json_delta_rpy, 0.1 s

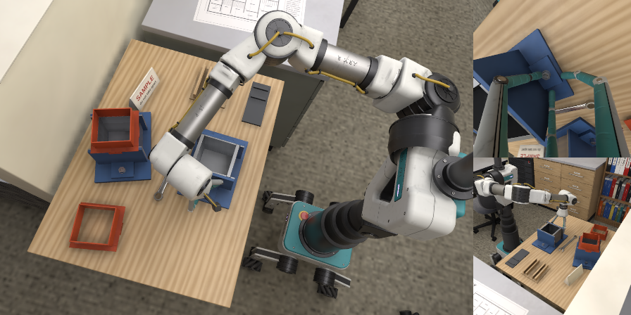R 520 87 32, 1 -17 -98, 84 53 -8, 45, tips 0 -30 200, 25 14 199, -24 14 199. Base. Camera 421 320 987, 2 -37 -93, -95 -31 10

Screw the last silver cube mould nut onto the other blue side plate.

{"arm": {"position": {"x": -0.1, "y": 0.4, "z": 0.0}, "grip": 0.25}}
